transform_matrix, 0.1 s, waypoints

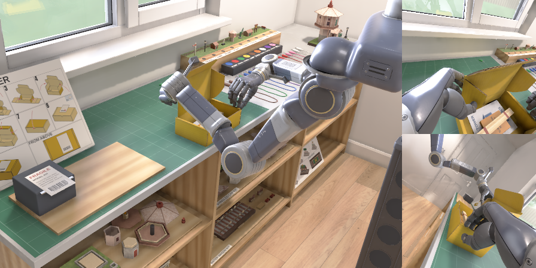R 541 -183 829, 2 60 -80, 1 80 60, 16, tips 15 31 125, 21 61 125, 4 63 126, -12 63 122, -27 65 109. L 637 29 897, -2 -71 -70, -100 7 -4, 31, tips 15 -27 123, 21 -71 125, 4 -74 125, -13 -70 122, -27 -73 110. Base. Camera -250 1116 1572, 51 -70 -50, -78 -62 6
right matrix: -1.000 0.007 0.024 0.541 0.020 0.801 0.598 -0.183 -0.015 0.599 -0.801 0.829; gripper: 0.016; thumb: 0.015 0.031 0.125; index: 0.021 0.061 0.125; middle: 0.004 0.063 0.126; ring: -0.012 0.063 0.122; little: -0.027 0.065 0.109
left matrix: -0.075 -0.997 -0.025 0.637 -0.696 0.070 -0.715 0.029 0.714 -0.037 -0.699 0.897; gripper: 0.031; thumb: 0.015 -0.027 0.123; index: 0.021 -0.071 0.125; middle: 0.004 -0.074 0.125; ring: -0.013 -0.070 0.122; little: -0.027 -0.073 0.110
base: 0.000 0.000 0.000

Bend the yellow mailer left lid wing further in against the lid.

right matrix: -1.000 0.026 0.015 0.540 0.030 0.811 0.584 -0.184 0.003 0.584 -0.812 0.820; gripper: 0.001; thumb: 0.014 0.032 0.124; index: 0.021 0.060 0.125; middle: 0.004 0.054 0.123; little: -0.027 0.064 0.109
left matrix: -0.051 -0.999 -0.001 0.645 -0.694 0.036 -0.719 0.016 0.718 -0.036 -0.695 0.895; gripper: 0.025; thumb: 0.016 -0.030 0.123; index: 0.021 -0.069 0.125; middle: 0.004 -0.071 0.125; ring: -0.013 -0.068 0.122; little: -0.027 -0.068 0.110
base: 0.000 0.001 0.000
